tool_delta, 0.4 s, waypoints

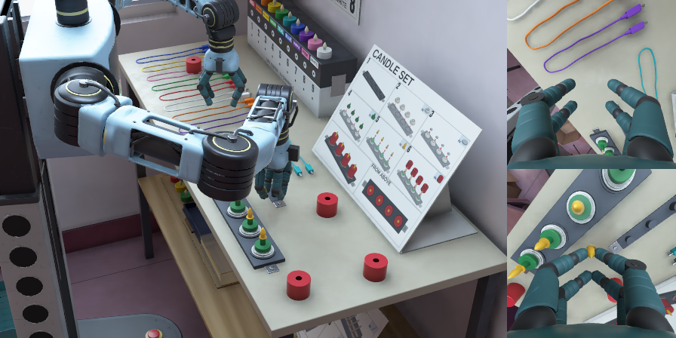R 43 945 1317, 0 100 0, 33 0 94, 6, tips 18 -12 130, 19 11 131, -19 7 128, -19 -6 128. L -76 904 1660, 0 100 0, 100 0 -9, 44, tips 19 30 131, 19 -30 131, -19 -30 131, -19 30 131. Base. Camera 1015, 0 56 83, 100 0 0

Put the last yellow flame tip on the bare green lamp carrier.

R589533480500501500494t500506498i500490496m500497499r500503498 L500500500500500500499t500500500i500500500m500500500r500500500 B500500500
